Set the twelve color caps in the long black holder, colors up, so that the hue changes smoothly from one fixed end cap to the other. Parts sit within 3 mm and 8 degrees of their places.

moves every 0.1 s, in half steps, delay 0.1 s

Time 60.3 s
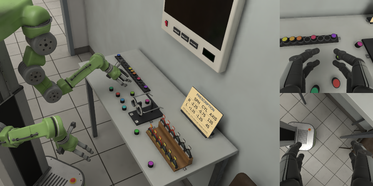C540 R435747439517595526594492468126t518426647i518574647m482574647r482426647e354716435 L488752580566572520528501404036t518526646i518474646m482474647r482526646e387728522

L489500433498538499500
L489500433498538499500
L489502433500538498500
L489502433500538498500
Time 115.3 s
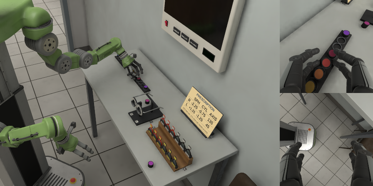C540 R435747439517595526594492468126t518426647i518574647m482574647r482426647e354716435 L507764614560573467452500412036t518526647i518474647m482474646r482526646e425707572

hold
L498474500
L499450496500502500500
L501448473500508500500
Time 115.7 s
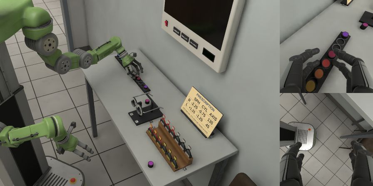C540 R435747439517595526594492468126t518426647i518574647m482574647r482426647e354716435 L507758614560573467451500413036t518526647i518474647m482474646r482526646e425706572

L509460444498516499500
L515474420497522497500
L517486405497528495500
L519494396495530495500
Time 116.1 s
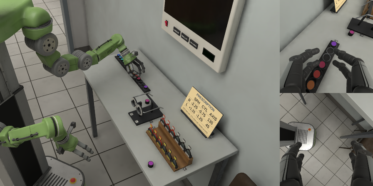C540 R435747439517595526594492468126t518426647i518574647m482574647r482426647e354716435 L510753598555571457439501421036t518526647i518474647m482474646r482526646e426706565

L519498396495530495500
L519500396495530495500
L520500398493530496500
L517506405493528496500
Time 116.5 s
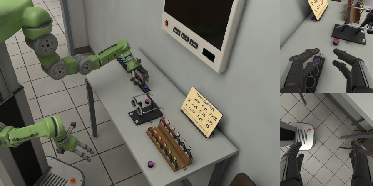C540 R435747439517595526594492468126t518426647i518574647m482574647r482426647e354716435 L515753575546568443423500437036t518526647i518474647m482474646r482526646e429708559

L516512416495524497500
L513520437498518499500
L510522458498510499500
L505514478498504499500
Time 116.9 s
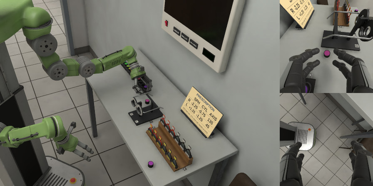C540 R435747439517595526594492468126t518426647i518574647m482574647r482426647e354716435 L518757560539566436415500448036t518526647i518474647m482474646r482526646e432709555

hold
hold
hold
L503508489
L511516477
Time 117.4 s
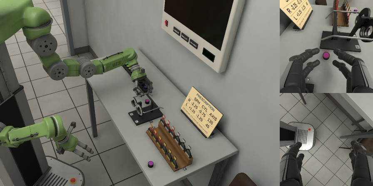C540 R435747439517595526594491468126t518426647i518574647m482574647r482426647e354716436 L519758559539565435415500448036t518526647i518474647m482474646r482526646e432709554

L514520472
L514522474t500497500i500503500m500502501r500498500
L509522479t500496499i500505499m500503500r500496499
L505516488t500493498i500510498m500509498r500491498
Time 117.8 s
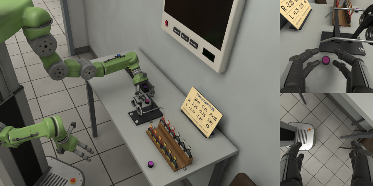C540 R435747439517595526594492468126t518426647i518574647m482574647r482426647e354716435 L522763553539566435414499448034t518525647i518475647m482475647r482525646e434711552

L500510494t500499500i500501500m500502500r500499500
Lt500501501m500499501
Lt500503501i500496501m500497501
Lt500498500i500502500m500502500r500499500
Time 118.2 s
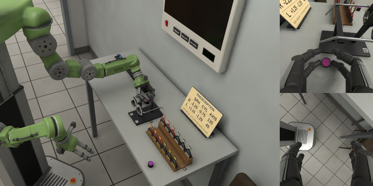C540 R435747439517595526594491468126t518426647i518574647m482574647r482426647e354716435 L523765553539565435415500448027t518522646i518479646m482478646r482522646e434711552

Lt500495500i500504500m500505500r500496500
hold
Lt500499500i500501500m500501500r500500501
Lt500498499i500504499m500505498r500496499
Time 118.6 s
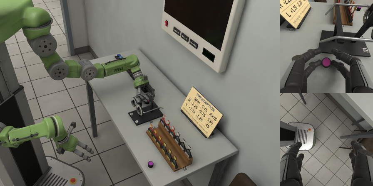C540 R435747439517595526594492468126t518426647i518574647m482574647r482426647e354716435 L523765553539566435415500448021t518518647i518481646m482480647r482521646e434711552

Lt500499500i500501500m500502500r500497500
L497494503t500499500m500502500r500496500
L486474520m500502500r500496500
L475454539r500496499
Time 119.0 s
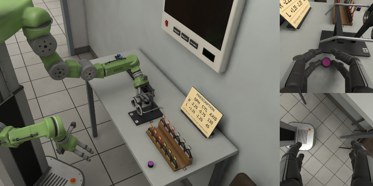C540 R435747439517595526594492468126t518426647i518574647m482574647r482426647e354716436 L522764553539566435415499448019t518517646i518482646m482480647r482520647e433711553

L473444550500496500500m500504499r500495499
L477448555500490500500
L483458570500480500500r500495499
L487468588500470500500m500505499
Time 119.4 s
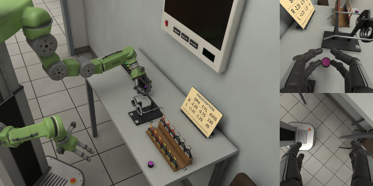C540 R435747439517595526594492468126t518426647i518574647m482574647r482426647e354716436 L518754565543566438418500443019t518517646i518482646m482480647r482520647e430708557

L488482598500466500500
L488496600500466500500m500506498r500495498
L487506596502468500500r500494498
L489512585502472500500m500506498
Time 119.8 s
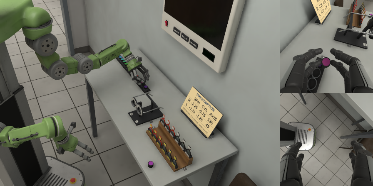C540 R435747439517595526594492468126t518426647i518574647m482574647r482426647e354716435 L516751587557566450434499425019t518517646i518482646m482480647r482519647e427707563

L491522562502478500500m500507498
L491530539502486500500
L494528518r500493498
L497524503500498500500
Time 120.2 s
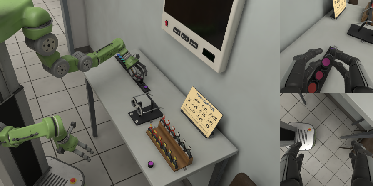C540 R435747439517595526594492468126t518426647i518574647m482574647r482426647e354716435 L514756600563566459445500416019t518517646i518482646m482480647r482519647e426708566

L499514496m500508498
hold
Lr500492497
hold
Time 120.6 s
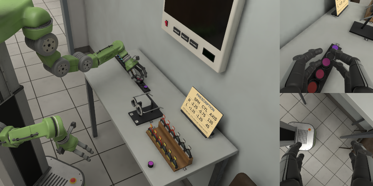C540 R435747439517595526594492468126t518426647i518574647m482574647r482426647e354716435 L514759600563566459446500416019t518517646i518482646m482481647r482519647e426708566

Lm500509497
L496504501
L496510501t500502500i500498500m500507497r500493497
L496514499
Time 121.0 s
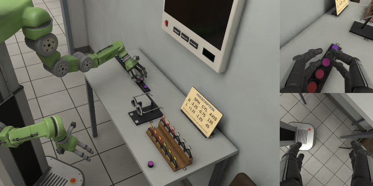C540 R435747439517595526594492468126t518426647i518574647m482574647r482426647e354716435 L514760600563566459446500416019t518517646i518482646m482481647r482519647e426708567

L498514499t500503500i500497500m500505497r500495497
L498508499t500507500i500493500m500500498r500501498
L498504499m500499498r500502499
Lm500498499r500503499
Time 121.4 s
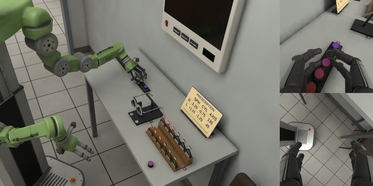C540 R435747439517595526594492468126t518426647i518574647m482574647r482426647e354716435 L514763600563566459446500416029t518523647i518478646m482480646r482520645e426709567

Lm500497500r500503500
Lm500496501r500504501
hold
L498494499m500497501
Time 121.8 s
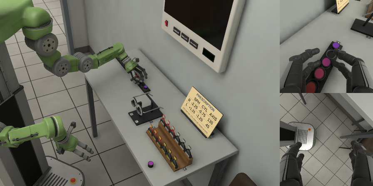C540 R435747439517595526594492468126t518426647i518574647m482574647r482426647e354716435 L514763600563566459446500416036t518526646i518474646m482476646r482524646e426709567

L498474499m500498501r500502501
L497452495
L499444471
L500444444
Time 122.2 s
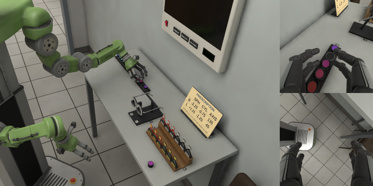C540 R435747439517595526594492468126t518426647i518574647m482574647r482426647e354716435 L514755597563566459446500416036t518526646i518474646m482474646r482526646e425708564

L502446419500500500500
L503448404
L503450398500500500500
L503450396
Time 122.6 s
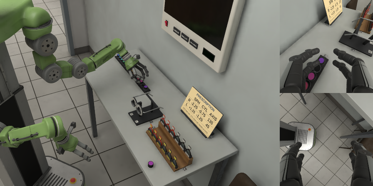C540 R435747439517595526594492468126t518426647i518574647m482574647r482426647e354716435 L515744578563567460447501416036t518526646i518474646m482474646r482526647e419711551

L503452398498500500500
L505454398
L506460393498500500500
L506464393500500500500
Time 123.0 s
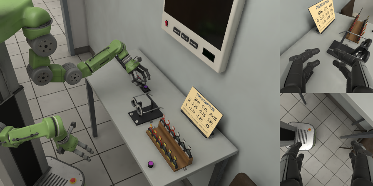C540 R435747439517595526594492468126t518426647i518574647m482574647r482426647e354716435 L517734555563567461447500415036t518526646i518474646m482474646r482526647e414711539

L506470391
L507478389500498500500
L507482389
L508486391
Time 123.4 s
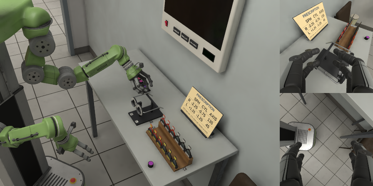C540 R435747439517595526594492468126t518426647i518574647m482574647r482426647e354716435 L519729531563567462449500414036t518526646i518474646m482474646r482526647e409711531

L508490391
L507496389498500500500
L505508389498498500500
L504518392
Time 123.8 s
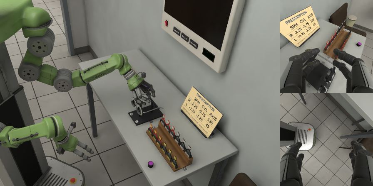C540 R435747439517595526594492468126t518426647i518574647m482574647r482426647e354716435 L521729506563568463449500414036t518526646i518474646m482474646r482526647e408712526

L502528392
L502532392500500500500
L500536395500498500500
L499536397
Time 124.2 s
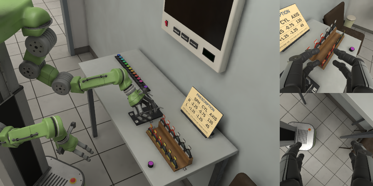C540 R435747439517595526594491468126t518426647i518574647m482574647r482426647e354716436 L522736483564568463450500413036t518526646i518474646m482474646r482526647e409713522

L499538397
L501538397500500500500
L503540398
L506544400500498500500
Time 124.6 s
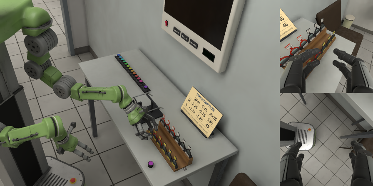C540 R435747439517595526594491468126t518426647i518574647m482574647r482426647e354716435 L523745460564568464451500413036t518526646i518474646m482474646r482526647e414714515

L505546406
L504542419
L503538437
L502534458
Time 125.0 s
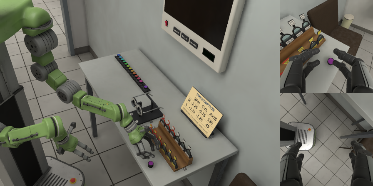C540 R435747439517595526594491468126t518426647i518574647m482574647r482426647e354716436 L524755441564568465452500412036t518526646i518474646m482474646r482526647e420714507

L501520481
hold
hold
L499498502
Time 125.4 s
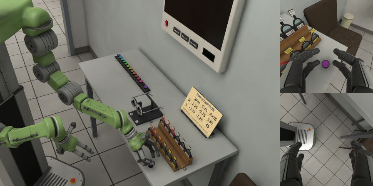C540 R435747439517595526594491468126t518426647i518574647m482574647r482426647e354716436 L524758439564568464451500413036t518526646i518474646m482474646r482526647e421714505

hold
hold
L500500502
L501500504
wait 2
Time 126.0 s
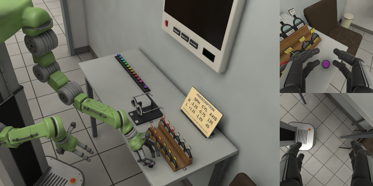C540 R435747439517595526594492468126t518426647i518574647m482574647r482426647e354716436 L525758439564568464451500413036t518526646i518474646m482474646r482526647e421714505

hold
L498518500
L498536500t500498500i500502500m500502500r500497500
L498534500t500497499i500504499m500505499r500495499
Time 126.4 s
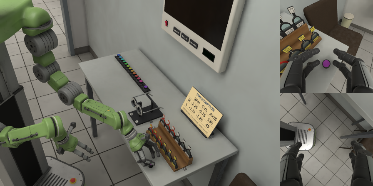C540 R435747439517595526594491468126t518426647i518574647m482574647r482426647e354716436 L525762439564568464452500413035t518526646i518474646m482474646r482526647e421715505

L499524502t500498500i500502500m500502500r500498500
L499512502t500498499i500504499m500504499r500496499
Lt500495499i500508498m500508498r500492498
Lt500500501i500500501m500499501r500501501
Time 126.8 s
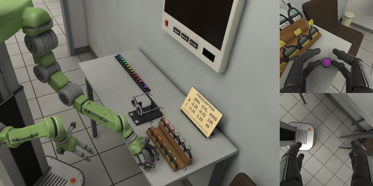C540 R435747439517595526594492468126t518426647i518574647m482574647r482426647e354716436 L525765439564568464452500413027t518522646i518479645m482479646r482521646e421716505

Lt500500501i500500501m500498501r500502501
Lt500498501i500501502
Lt500497499i500504499m500505499r500495499
Lt500494498i500509497m500511497r500489497
Lt500498500i500501500m500504500r500496500
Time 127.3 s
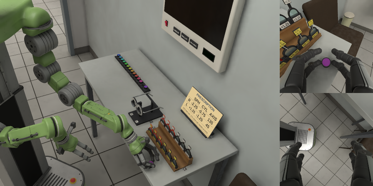C540 R435747439517595526594492468126t518426647i518574647m482574647r482426647e354716436 L525765439564568464451500413023t518520646i518481647m482478646r482522647e421716505

Lt500498500i500503500m500503499r500497499
Lt500496499i500506498m500508497r500492497
L498498500t500493497i500511496m500512495r500488495
L498494500t500494498m500512496r500488496
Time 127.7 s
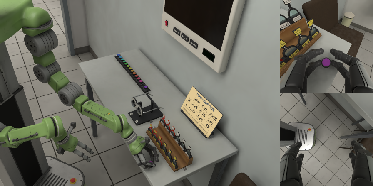C540 R435747439517595526594492468126t518426647i518574647m482574647r482426647e354716436 L525765439564568464451500413009t518514645i518489644m482481646r482519646e421716505

L498474500
L499454504t500506503i500489504m500501501r500499501
L498444525t500507503
L496444550i500489504m500502501r500498501
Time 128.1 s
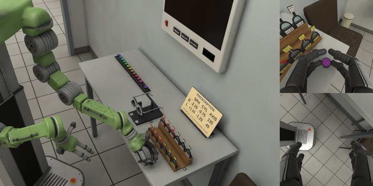C540 R435747439517595526594492468126t518426647i518574647m482574647r482426647e354716436 L525757441564568464452500413013t518516646i518487645m482480647r482520647e420715507

L496442575r500497500
L498442589m500503500r500496499
L498446598m500504499r500496499
L500450599m500504499r500495499
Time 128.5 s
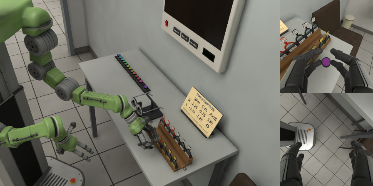C540 R435747439517595526594492468126t518426647i518574647m482574647r482426647e354716436 L524745460564568464451500413020t518518646i518482647m482480648r482520647e415714515

L503454600500502502500m500505499
L507458603
L510462605502502500500r500495498
L508464605m500506498
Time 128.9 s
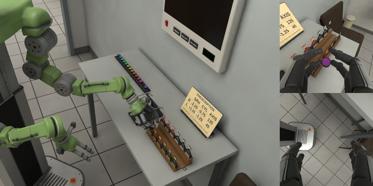C540 R435747439517595526594492468126t518426647i518574647m482574647r482426647e354716435 L525736482563568463450500413020t518518646i518482647m482480648r482520648e413712521

L506466606r500494498
L506466606500500500500
L502472607m500506498
L496476606500502500500r500493498
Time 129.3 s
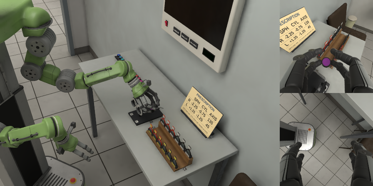C540 R435747439517595526594492468126t518426647i518574647m482574647r482426647e354716435 L527729505563568463449500414020t518518646i518482647m482480647r482520647e413709526

L490482608m500507498
L488486608m500507497
L486494607
L486502607m500507497r500492497
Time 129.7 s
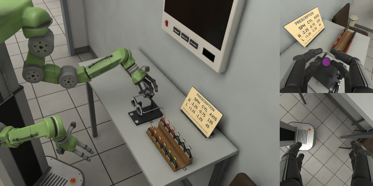C540 R435747439517595526594492468126t518426647i518574647m482574647r482426647e354716435 L524726529563568462448500414020t518518646i518482647m482481647r482520647e415707532

L486512607502502501500
L486518607m500508498
L487528604500502500500r500492497
L488538600
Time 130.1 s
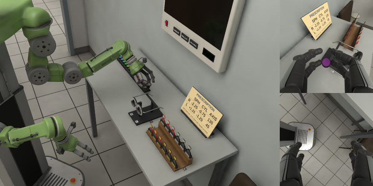C540 R435747439517595526594492468126t518426647i518574647m482574647r482426647e354716435 L522731553562568461447500415020t518518646i518482647m482480647r482519647e418706540

L489546596m500509497
L490552593r500491497
L490554591502500500500
L490556591m500510497
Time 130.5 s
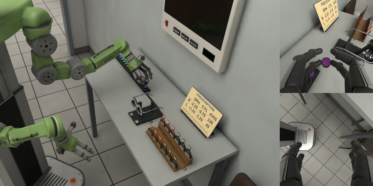C540 R435747439517595526594491468126t518426647i518574647m482574647r482426647e354716435 L520742574562568460446499416020t518518646i518482647m482481647r482519647e422707550

L490554585502500500500
L492552574
L493544555
L495538538r500490497
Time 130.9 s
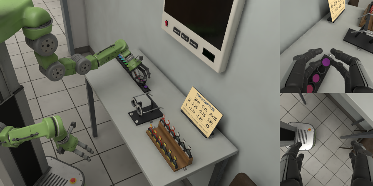C540 R435747439517595526594491468126t518426647i518574647m482574647r482426647e354716435 L519754590562568460446500416020t518518646i518482647m482481647r482519647e426706560

L497530519m500511497
L497522505
L498512499
Lr500489497
